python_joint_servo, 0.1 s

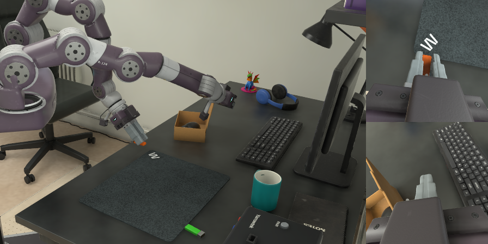R joints -3 72 27 17 68 30 -84, 768 -50 153, 67 50 -54, 60 -80 0, 0. L joints -29 33 54 90 -16 -43 1, 426 -71 51, 51 -50 -70, -71 -71 -1, 18. Torso joints 685. Camera 167 -1337 718, 28 86 -42, 96 -28 5
right.servo_j([-0.058, 1.251, 0.477, 0.291, 1.180, 0.519, -1.475])
right.gripper.move(0.000)
left.servo_j([-0.511, 0.572, 0.949, 1.576, -0.288, -0.751, 0.017])
left.gripper.move(0.018)
torso.move(0.685)

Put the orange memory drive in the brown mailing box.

right.servo_j([-0.058, 1.253, 0.475, 0.291, 1.179, 0.519, -1.474])
left.servo_j([-0.430, 0.511, 0.907, 1.597, -0.261, -0.677, 0.037])
left.gripper.move(0.012)
